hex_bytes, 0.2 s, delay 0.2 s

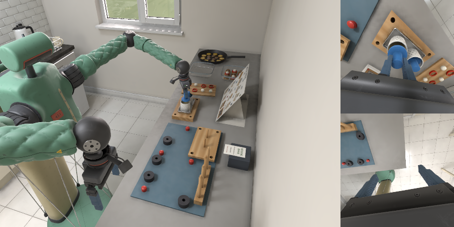R -197 588 428, 0 100 0, -21 0 -98, 110. L 83 883 1387, 10 99 2, -18 0 98, 27. Base. Camera 1900, -2 60 80, 100 3 0

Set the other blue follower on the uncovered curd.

800800800800800800000800800800800800800CCF800800800
